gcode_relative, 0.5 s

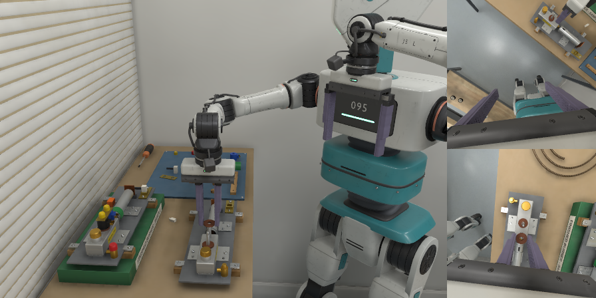R 543 -153 104, 0 0 -100, 71 -70 0, 30. L 291 78 324, 0 0 -100, 0 -100 0, 128. Base. Camera 1098 562 664, -60 -71 -37, -76 65 0

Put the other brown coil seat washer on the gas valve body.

T1 G91 G1 X0.0 Y0.0 Z-9.8 A0.0 B0.0 C0.0 S0.3
